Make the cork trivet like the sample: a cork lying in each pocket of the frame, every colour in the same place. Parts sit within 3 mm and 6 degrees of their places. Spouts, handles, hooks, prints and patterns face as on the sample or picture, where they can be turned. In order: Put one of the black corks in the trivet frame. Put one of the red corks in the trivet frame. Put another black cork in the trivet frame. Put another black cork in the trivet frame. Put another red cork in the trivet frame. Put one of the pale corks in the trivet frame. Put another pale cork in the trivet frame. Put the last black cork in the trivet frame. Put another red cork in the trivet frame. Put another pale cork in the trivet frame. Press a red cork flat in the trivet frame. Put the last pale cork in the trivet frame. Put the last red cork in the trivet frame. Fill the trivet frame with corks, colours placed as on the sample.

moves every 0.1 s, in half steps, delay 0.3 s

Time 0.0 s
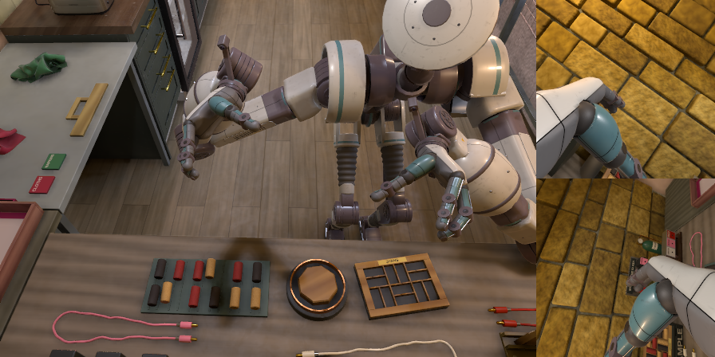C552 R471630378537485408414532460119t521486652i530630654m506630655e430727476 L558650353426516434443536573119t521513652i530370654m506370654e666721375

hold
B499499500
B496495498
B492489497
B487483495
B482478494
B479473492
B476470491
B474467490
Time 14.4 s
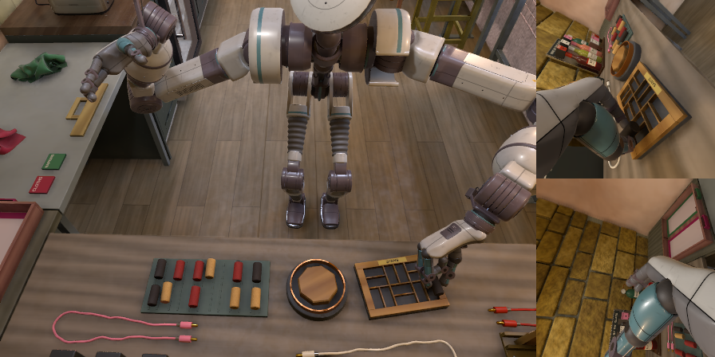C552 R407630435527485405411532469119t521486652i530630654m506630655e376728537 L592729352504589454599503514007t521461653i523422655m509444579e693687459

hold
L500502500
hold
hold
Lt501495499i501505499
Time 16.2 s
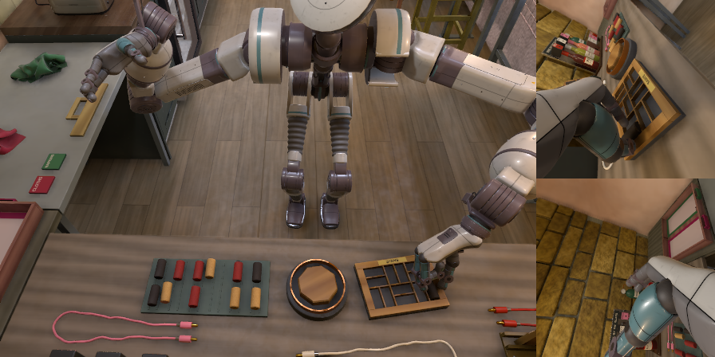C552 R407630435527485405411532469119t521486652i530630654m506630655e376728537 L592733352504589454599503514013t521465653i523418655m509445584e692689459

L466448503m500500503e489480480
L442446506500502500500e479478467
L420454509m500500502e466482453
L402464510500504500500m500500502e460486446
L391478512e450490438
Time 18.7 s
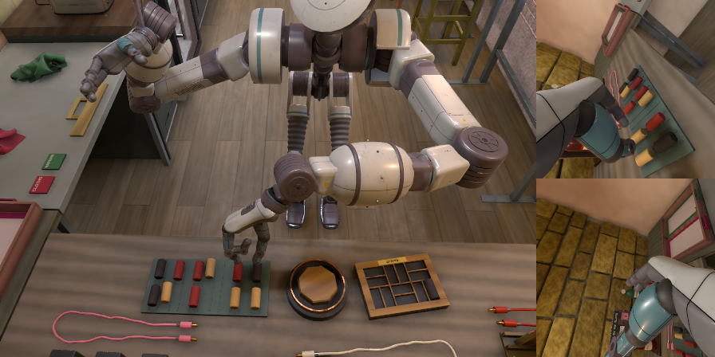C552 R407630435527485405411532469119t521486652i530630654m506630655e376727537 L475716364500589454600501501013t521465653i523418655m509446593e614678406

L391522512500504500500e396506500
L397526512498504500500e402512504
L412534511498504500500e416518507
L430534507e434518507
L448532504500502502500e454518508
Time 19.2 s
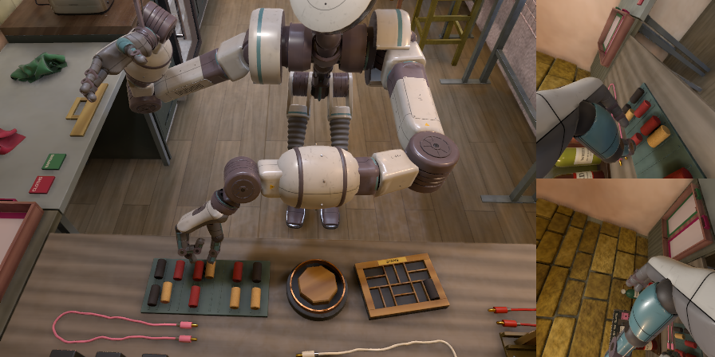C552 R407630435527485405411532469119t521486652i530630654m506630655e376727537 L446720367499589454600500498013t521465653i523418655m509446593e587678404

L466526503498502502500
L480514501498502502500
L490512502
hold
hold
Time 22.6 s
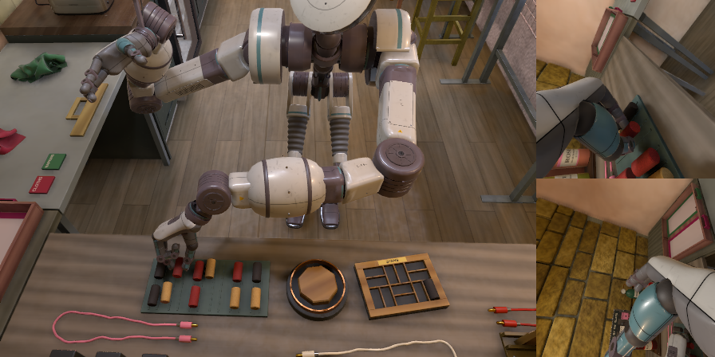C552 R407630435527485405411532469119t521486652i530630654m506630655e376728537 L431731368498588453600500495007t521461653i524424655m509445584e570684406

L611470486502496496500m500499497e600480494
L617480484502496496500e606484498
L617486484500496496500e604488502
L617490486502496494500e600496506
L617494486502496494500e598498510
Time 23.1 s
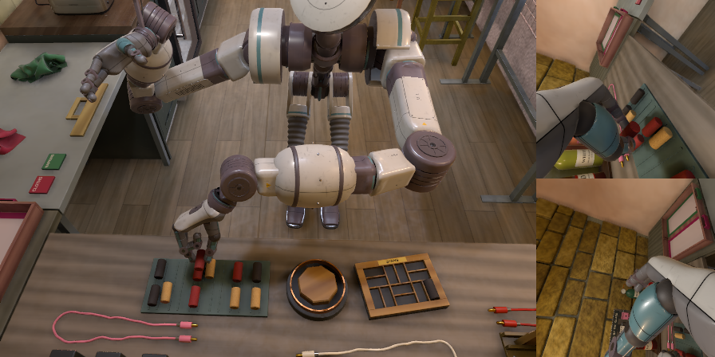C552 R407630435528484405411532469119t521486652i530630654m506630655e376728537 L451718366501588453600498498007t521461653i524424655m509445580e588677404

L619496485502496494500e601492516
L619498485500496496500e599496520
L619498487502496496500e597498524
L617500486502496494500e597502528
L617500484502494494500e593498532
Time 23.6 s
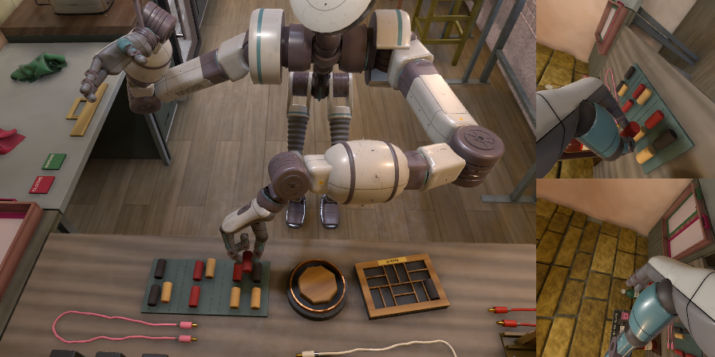C552 R407630435527484405411532469119t521486652i530630654m506630655e376728537 L481715363505588453600494501007t521461653i524424655m509444578e614676406

L617502484e593502536
L619502485500496496500e591500539
L619504487500496494500e584500541
L617502486500494494500e578498543
L617504484502494494500e580502547
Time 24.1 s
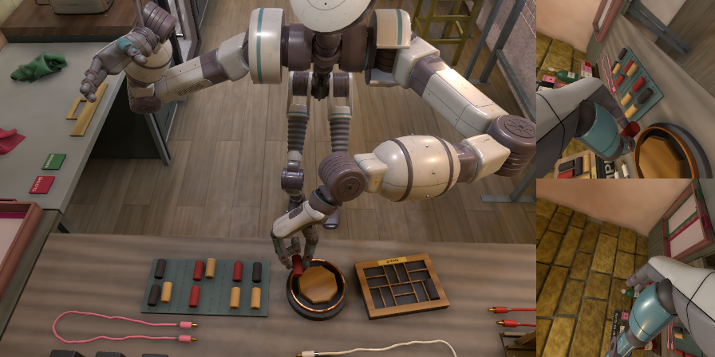C552 R407630435528484405411532469119t521486652i530630654m506630655e376728537 L508715359509588454600492504007t521461653i524424655m509444578e639676414

L617506484e576506549
L617506484502496496500e572506551
L617508484500496496500e568506553
L615514486500496494500e564508552
L615522486500496494500e562510554
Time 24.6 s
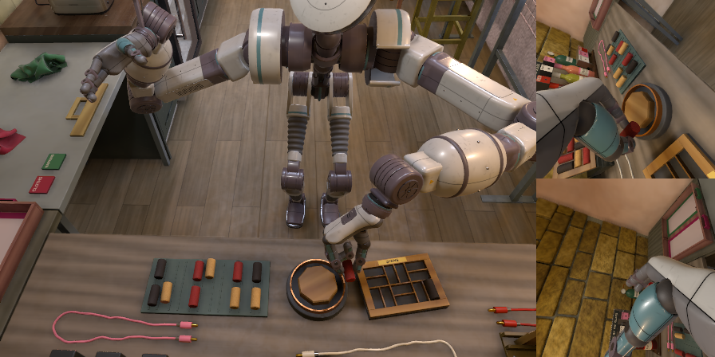C552 R407630435527485405411532469119t521486652i530630654m506630655e376728537 L541716356514588455599488508007t521461653i524424655m509444578e661677426

L607526488502496496500e552512550
L595528488500496496500e548512548
L576532491500496496500e533512535
L556532492e527510529
L536522493500498498500
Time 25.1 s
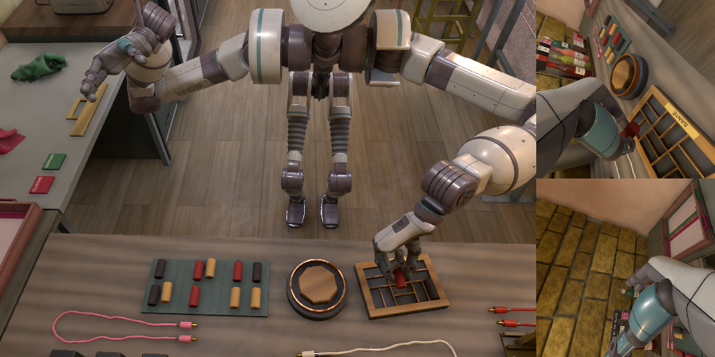C552 R407630435527484405411532469119t521486652i530630654m506630655e376728537 L571720352519588456598485511007t521461653i524424655m509444578e677679440

L522520497
L510510498
L504506500
hold
hold
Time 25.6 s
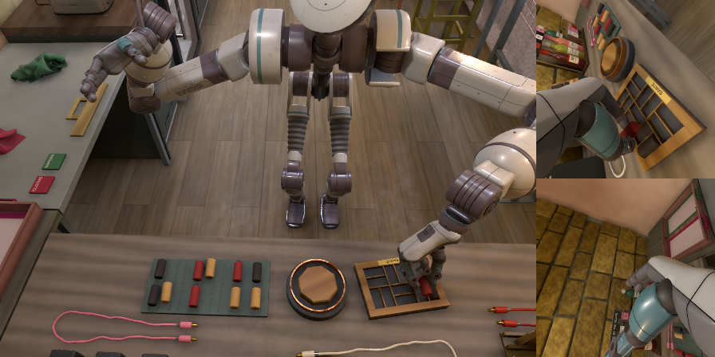C552 R407630435527485405411532469119t521486652i530630654m506630655e376728537 L584727351521587456598483513007t521461653i524424655m509444578e684681447

L498508500500498500500
L496514500
L496520500
L498518498
L500514498
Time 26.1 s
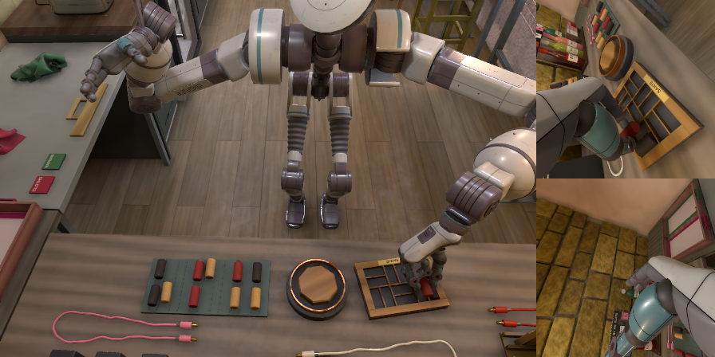C552 R407630435527485405411532469119t521486652i530630654m506630655e376727537 L585728351522587456598483513007t521461653i524424655m509444578e684682447

L500508500
L500504500
hold
hold
hold
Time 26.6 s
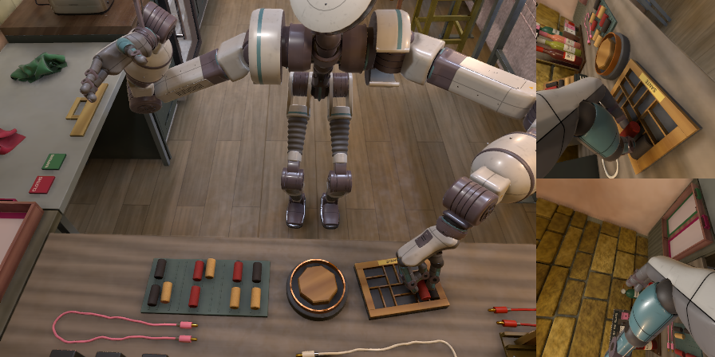C552 R407630435527485405411532469119t521486652i530630654m506630655e376727537 L584732350522587456598483514007t521461653i524424655m509444578e684683447

Lt500495499i500505499
Lt500501500i500501500
Li500499500
Lt500501500
Li500499500
Lt500501500i500499500
Lt500503500i499497500
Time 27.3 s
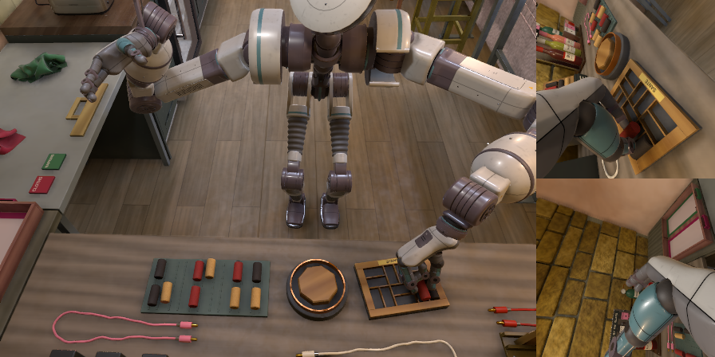C552 R407630435527485405411532469119t521486652i530630654m506630655e376727537 L584732350522587456598483514010t521463653i523422655m509444578e684684447

hold
Lt501501500i500498500m500501503
Lm500500507
L500496502m500499508
L500486502m500500504
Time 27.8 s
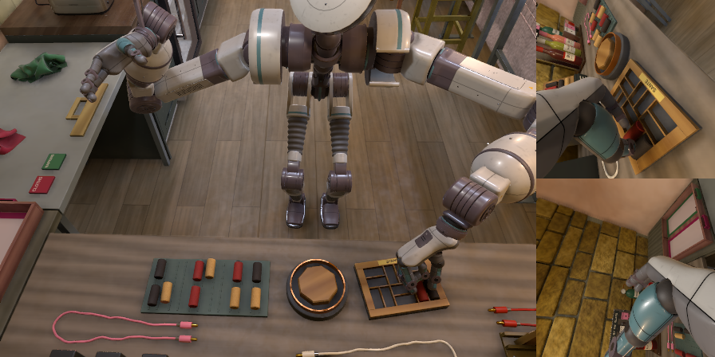C552 R407630435527485405411532469119t521486652i530630654m506630655e376727537 L584732350522587456598483514014t521466653i523419655m509444579e684684447

L496468502m500502506
L486452501i500499500m500502505
L466446503
L438446506500502502500m499500503e469472467
L416456511m499499502
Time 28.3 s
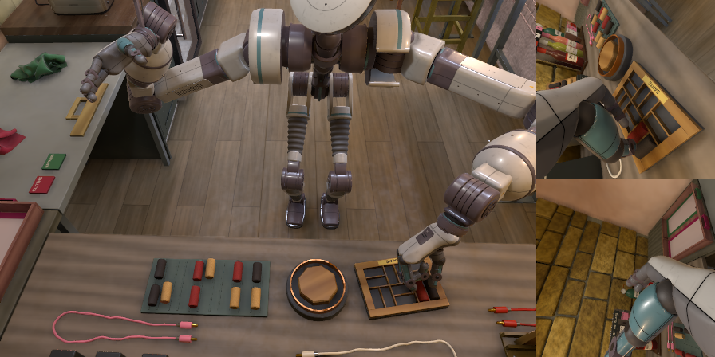C552 R407630435527485405411532469119t521486652i530630654m506630655e376727537 L584728351522587456598483514012t522465653i523419655m509446588e684683447

L397466512500502502500
L387478514500504504500m500499501
L383484514500504504500e438488446
L385490514500504504500e432490445
L385492514500504504500e430490447
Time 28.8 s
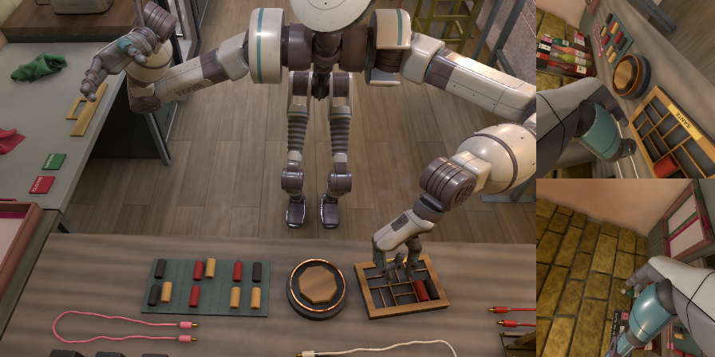C552 R407630435527485405411532469119t521486652i530630654m506630655e376727537 L565717353520588456598484512013t522465653i523418655m508446592e675678438

L383494516500504504500e426492449
L383496514500504504500e422492451
L383496514498506504500e418496453
L385500516498506504500e418498457
L385498516500504506500e417498461
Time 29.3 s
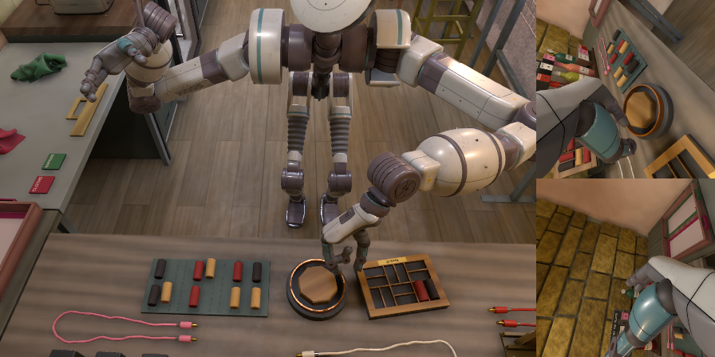C552 R407630435527485405411532469119t521486652i530630654m506630655e376727537 L535714356516588455599487509013t522465653i523418655m508445592e657675424

L385498516500504506500t500501500e411500463
L385500514e411498467
L383502514498504504500e409498471
L383500514498504504500e409498475
L385502516500506504500e403506476
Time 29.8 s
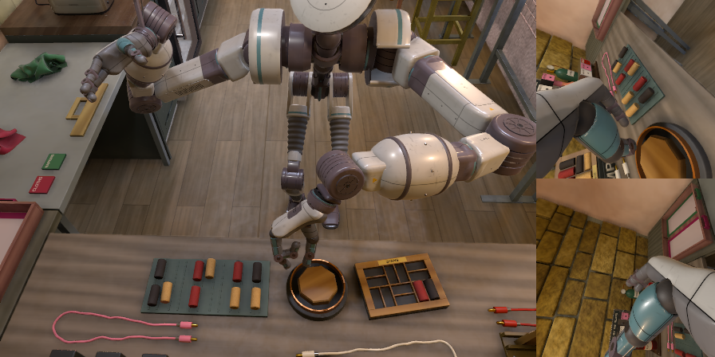C552 R407630435527485405411532469119t521486652i530630654m506630655e376727537 L505714360511588455599490505014t522465653i523418655m508445593e635674413

L385502516500506504500e407504482
L385502514498504506500e404500486
L383504514498504506500e402502490
L385510516500504504500e402508494
L385510514500504504500e398508498
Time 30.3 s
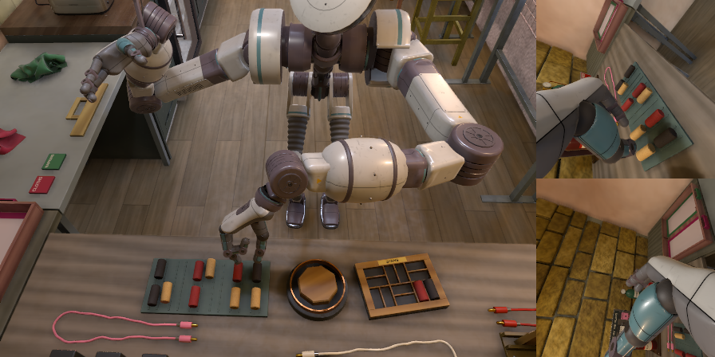C552 R407630435527485405411532469119t521486652i530630654m506630655e376727537 L475714363507589454600493502014t522466653i523418655m508445593e610674406

L385514514498504506500e398510502
L385520514498504506500e398516506
L387524514498504504500e399518512
L397534514498504504500e405522514
L410538511498504504500e421524517
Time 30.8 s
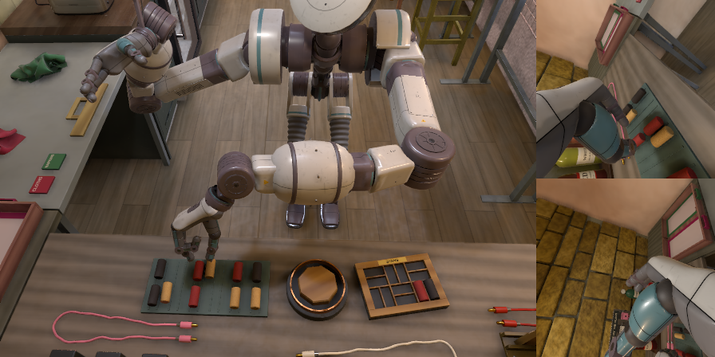C552 R407630435527485405411532469119t521486652i530630654m506630655e376727537 L445717366503589454600496499014t522466653i523418655m508445593e584675405

L430538507498504504500e439524516
L448534506e455522512
L468530503500502504500e474518507
L480520501e486514503
L490508500
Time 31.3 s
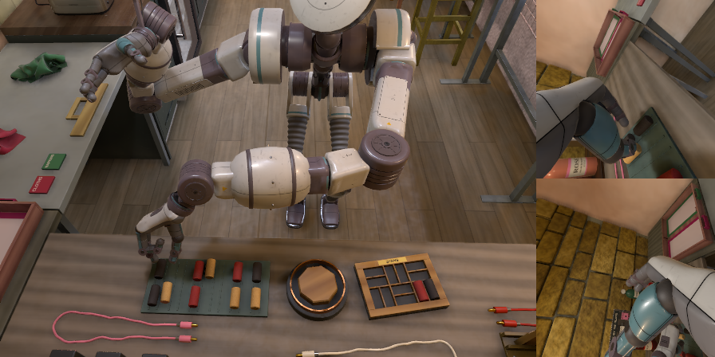C552 R407630435527485405411532469119t521486652i530630654m506630655e376727537 L422725369500588453600498496014t522466653i523418655m508445593e561680408

hold
hold
hold
hold
hold
L498514498
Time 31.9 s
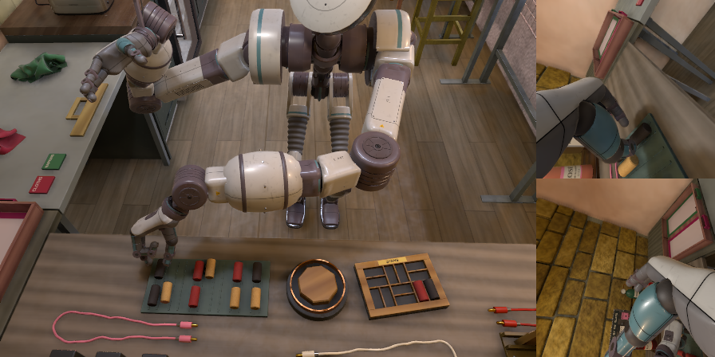C552 R407630435527485405411532469119t521486652i530630654m506630655e376727537 L418729370498588453600500495014t522466653i523418655m508445593e556683410

L496528498
L498536500
L500534500
L500526500
L500516500
L500508500
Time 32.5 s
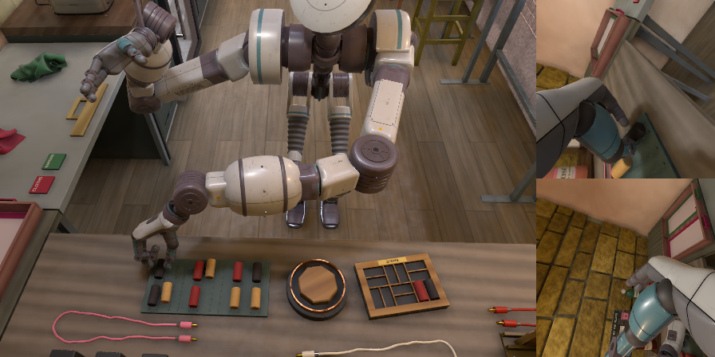C552 R407630435527485405411532469119t521486652i530630654m506630655e376727537 L417733370498588453600500495014t522466653i523418655m508445593e556685410

hold
L500500500
hold
hold
hold
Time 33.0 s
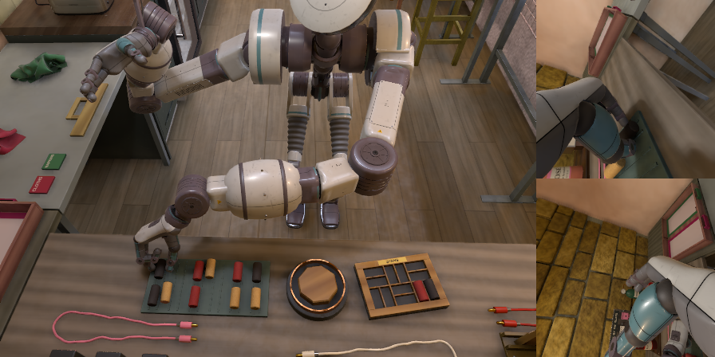C552 R407630435527485405411532469119t521486652i530630654m506630655e376727537 L417737370498588453600500495014t522466653i523418655m508445593e556688410

Lt500496500i500504500
Lt500495500i500505500
Li500505500
Lt500495500i501506500
Lt500498499i501503499
Lt500494498i501506498m500500498
Lt500491497i501509497m500501496
hold
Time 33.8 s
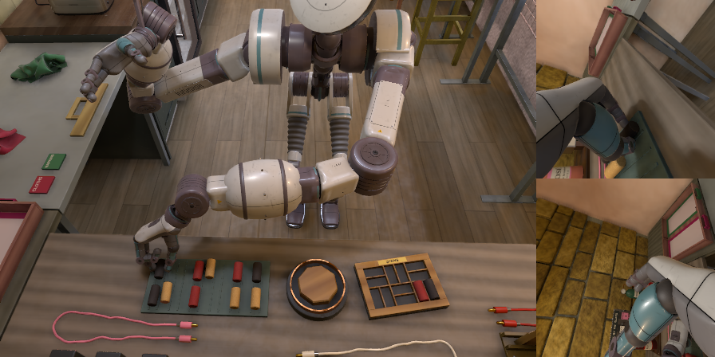C552 R407630435527485405411532469119t521486652i530630654m506630655e376727537 L417737370498588453600500495009t522462654i523422655m508445593e556688410

L500494500t501491498i501509498m500500496
L500484500m500500496
L502468500500498500500m500500496
L508452500500496500500e506466498
L524440499498490500500m500500496
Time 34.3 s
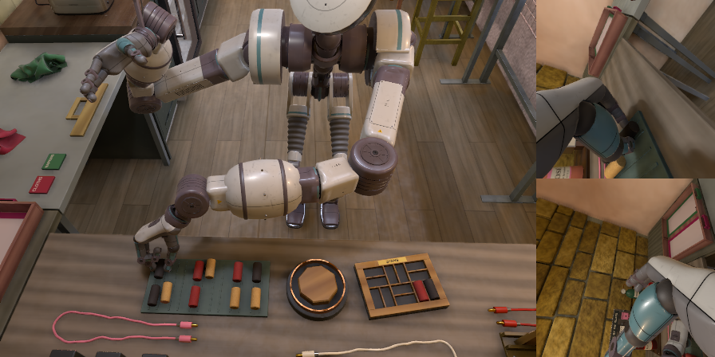C552 R407630435527485405411532469119t521486652i530630654m506630655e376727537 L417737370498588453600500495007t521462653i524423655m508446589e556688410

L548434496498480500500
L574444495500472500500
L596452490500466502500m500500497e577462483
L609468488498462502500e585470483
L613478488498460502500e583474487
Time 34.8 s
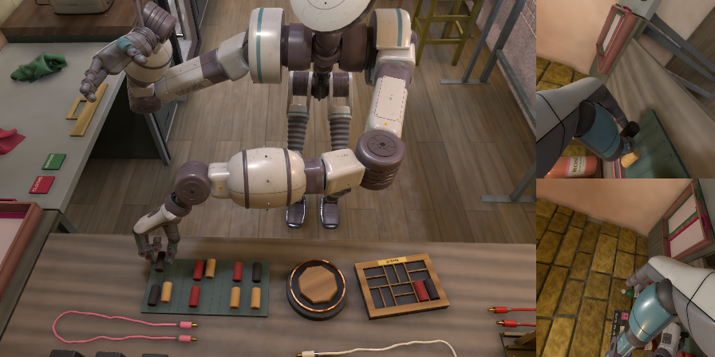C552 R407630435527485405411532469119t521486652i530630654m506630655e376728537 L422725370501588453600500502007t521462653i524423655m509446583e560680409

L614490490498460500500m500499498e578482491
L615488488498458500500e574480495
L615496488500458500500e572488497
L615496486500458500500e568490499
L617500486500458500500e568492501
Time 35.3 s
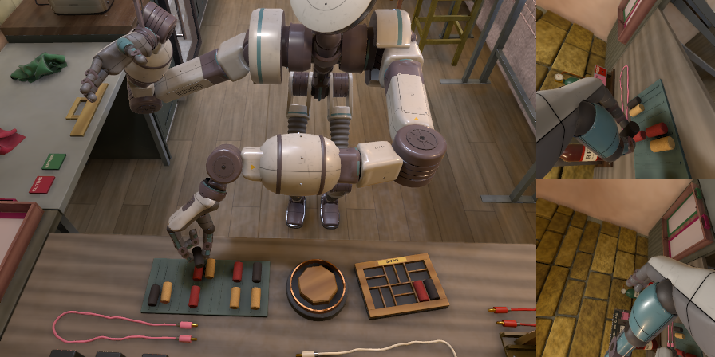C552 R407630435527484405411532469119t521486652i530630654m506630655e376728537 L450716367514587453594503534007t521462653i524423655m509446580e581673405

L617500488498458500500e566494503
L615500488498458500500e564494504
L615500488500458498500e560494506
L617502486500460498500e558494508
L617502486500460500500e562496510
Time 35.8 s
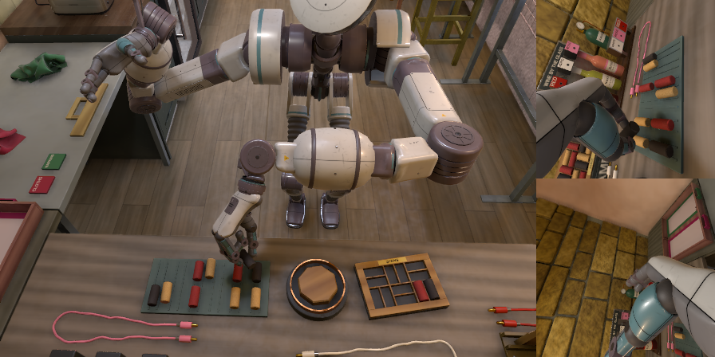C552 R407630435527485405411532469119t521486652i530630654m506630655e376728537 L480715364528587460576505565008t521462653i524423655m509445579e600671405

L617506486498458500500e560500510
L617506486498458500500e556502512
L617510486500458498500e559500514
L617508484500458500500e557502516
L617518486500458500500e557512516
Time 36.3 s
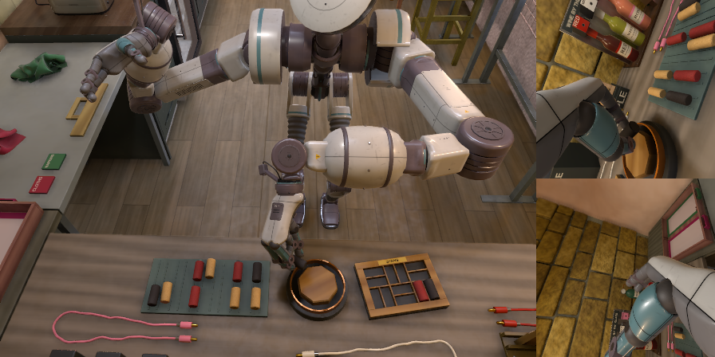C552 R407630435528485405411532469119t521486652i530630654m506630655e376728537 L510715362539587471548508587008t521462653i524423655m509445578e617670407

L617522486498458500500e557514518
L609530486498460498500e549518516
L595534488500464500500t502491498m500499500e539498516
L574538491500470500500e528478513
L556530492500476498500e518462511
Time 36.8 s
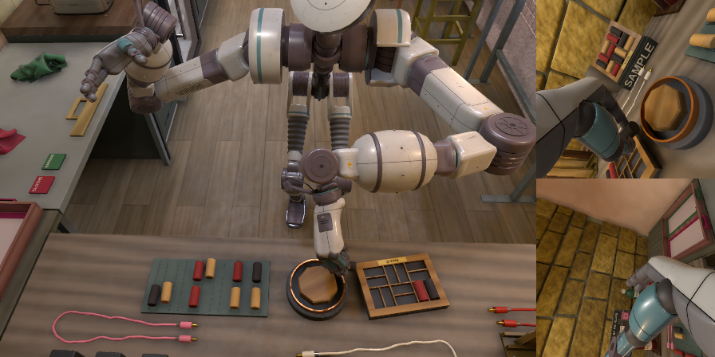C552 R407630435527485405411532469119t521486652i530630654m506630655e376728537 L537718359545588484517509598008t521462653i524423655m509445578e633672412

L536524495500484498500e508472506
L522518497500490500500e508492504
L512512498e504500502
L506508500500498500500
hold
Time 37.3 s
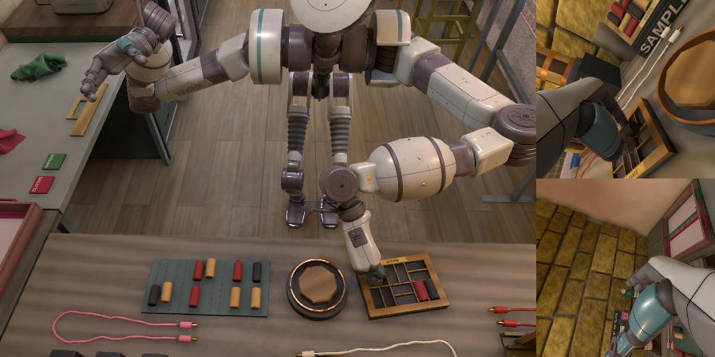C552 R407630435527485405411532469119t521486652i530630654m506630655e376728537 L558726357548588496490510599008t522462653i524423655m509444578e640668415

hold
hold
L498508496
L496518492500498498500
L496524492
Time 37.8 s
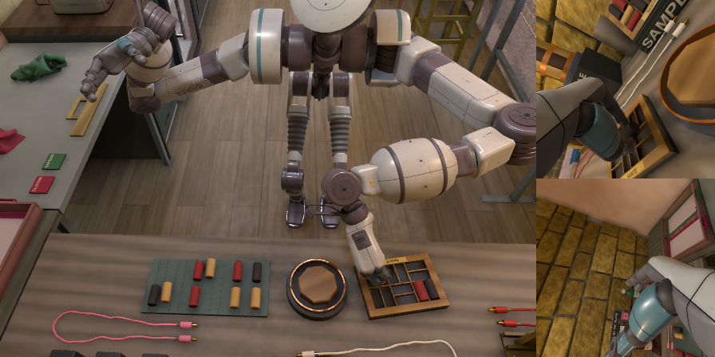C552 R407630435527485405411532469119t521486652i530630654m506630655e376727537 L559728357548588497487511599008t522462653i524423655m509444578e641668415

L498522496
L500516498
L500512500
hold
hold
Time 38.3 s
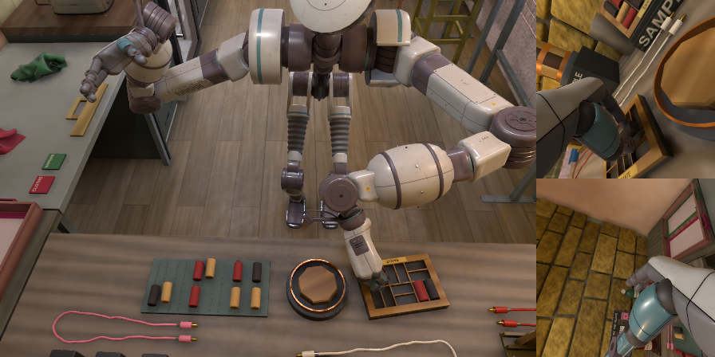C552 R407630435527485405411532469119t521486652i530630654m506630655e376727537 L559732356549587497486511598008t522462653i524423655m509444578e639671414

hold
Lt501493498i501506498
Lt500498499i500502499
Lt500501500i500499500
hold
Lt500501500i500499500
Lt500501500i500499500
Lt500503500i499497500
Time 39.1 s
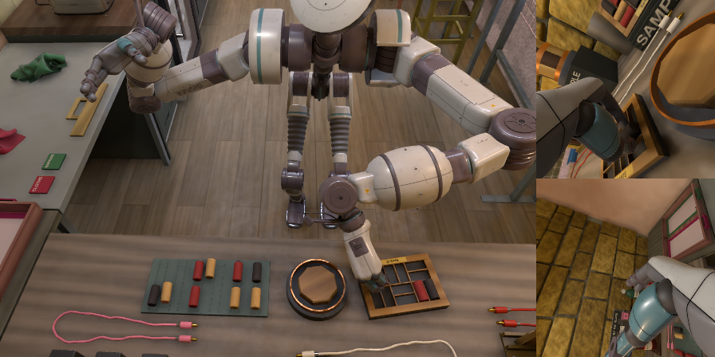C552 R407630435527485405411532469119t521486652i530630654m506630655e376728537 L559733356549587497486511598010t522463653i523422655m509444578e639671414

hold
Lm500500502
Lt500500501i500499500m500502508
L500498500t500499500m500502509
L500490500m500501505
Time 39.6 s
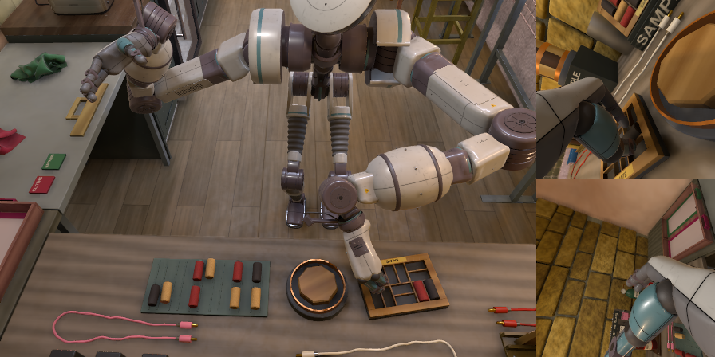C552 R407630435527485405411532469119t521486652i530630654m506630655e376728537 L559733356549587497486511598014t522466653i523419655m509444578e639671414

L500478500m500502505
L494464502500506500500m500501504
L484454503502514500500m500501504e500468504
L472452507502522500500m500499503
L462456509502530498500
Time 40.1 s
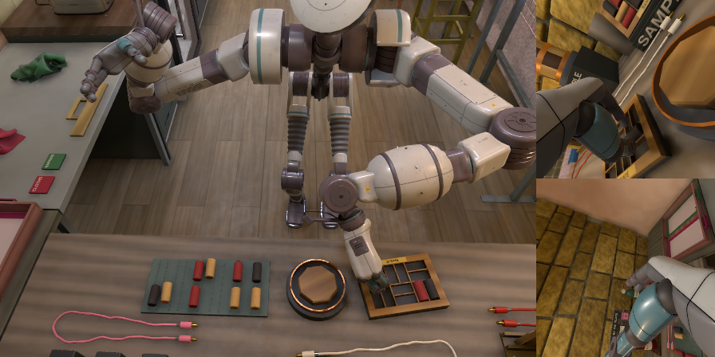C552 R407630435527485405411532469119t521486652i530630654m506630655e376728537 L559732356549587497486511598013t522465653i523418655m509446586e639671414

L452464508502536498500t500501500m500499502
L446468508502538500500
L442476510502538500500e494484500
L440480512502538500500e492484500
L438484512502540500500e496490500
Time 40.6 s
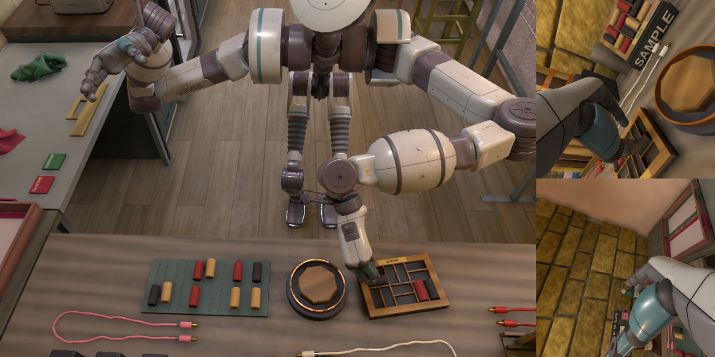C552 R407630435527485405411532469119t521486652i530630654m506630655e376728537 L551720357548587488508509599013t522465653i523418655m509446592e639664415

L438486510502540500500e492494498
L440496510504540500500e494500498
L440498510504540500500
L440496510502540500500
L440502512502538500500
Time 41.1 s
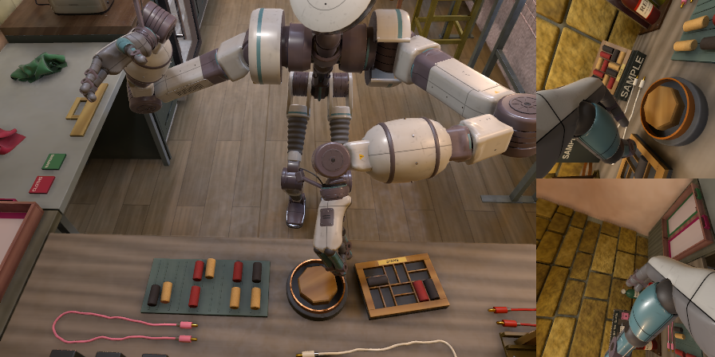C552 R407630435527485405411532469119t521486652i530630654m506630655e376727537 L535715359543587474541507591014t522466653i523418655m509446592e637661415

L440500510504538500500e490502496
L440502508504540500500e488502496
L440504508502540500500e492504496
L442508510502540500500
L442508508504540500500
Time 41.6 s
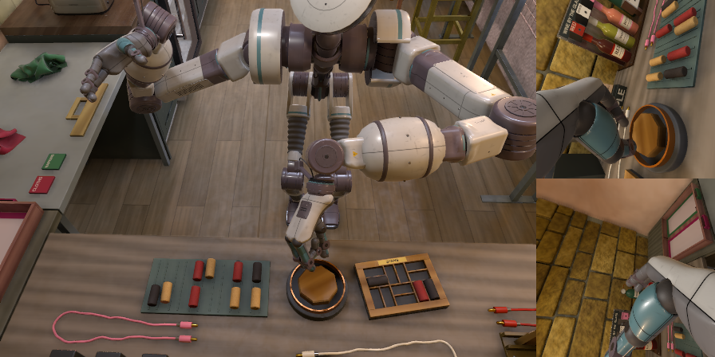C552 R407630435527485405411532469119t521486652i530630654m506630655e376727537 L521715361534587464567504574014t522466653i523418655m509446592e634661414

L442512508504538500500
L442518508504538502500
L444522506502540502500e478518491
L446526506502540500500e478516491
L448530506502538500500e478518491
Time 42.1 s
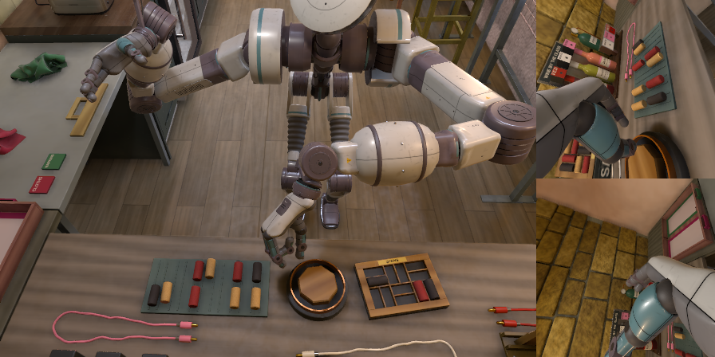C552 R407630435527485405411532469119t521486652i530630654m506630655e376727537 L503716363520588457590501543014t522466653i523418655m509446592e630663412

L454532504504536500500e478522491
L462530503504532500500e484520493
L472526503502524500500
L480520503500518500500
L488514502500512500500
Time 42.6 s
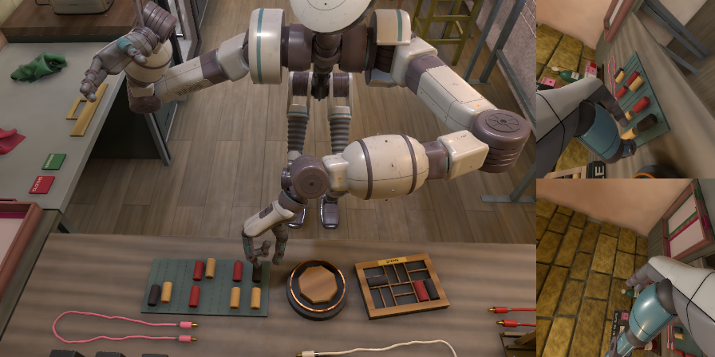C552 R407630435527485405411532469119t521486652i530630654m506630655e376727537 L490722365506589454599500514014t522466653i523418655m509446592e624668409

L492508502502508500500
L496504500
hold
L500500500
hold
